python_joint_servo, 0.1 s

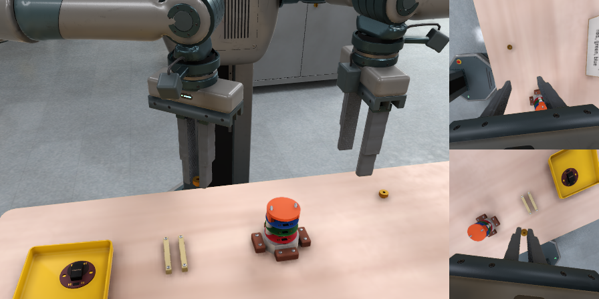R joints 97 23 -89 96 -83 93 -77, 608 -67 119, 0 -1 -100, -50 -87 1, 16. L joints 98 39 -87 105 -82 96 -18, 587 192 131, 0 0 -100, 100 9 0, 65. Torso joints 592. Camera 1161 -69 532, -83 7 -55, 8 100 0
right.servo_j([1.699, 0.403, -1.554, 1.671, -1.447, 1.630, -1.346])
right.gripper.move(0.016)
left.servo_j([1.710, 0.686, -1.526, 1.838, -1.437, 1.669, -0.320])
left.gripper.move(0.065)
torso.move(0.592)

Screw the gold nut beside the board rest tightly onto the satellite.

right.servo_j([1.683, 0.275, -1.536, 1.534, -1.472, 1.634, -1.904])
right.gripper.move(0.000)
left.servo_j([1.688, 0.846, -1.528, 1.949, -1.446, 1.667, -0.362])
